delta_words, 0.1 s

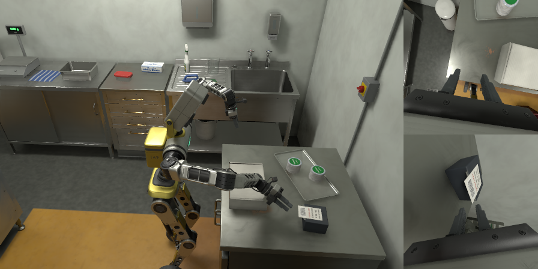R 435 1208 1032, 76 41 -50, 40 -91 -14, 24. L 215 1056 1568, 31 95 -2, -8 0 -100, 48. Base. Camera 1308, 0 59 81, 100 0 0

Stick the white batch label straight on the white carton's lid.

R right 11 down 6 away 6 tipnear 2 ccw 3 L right 0 B500500500
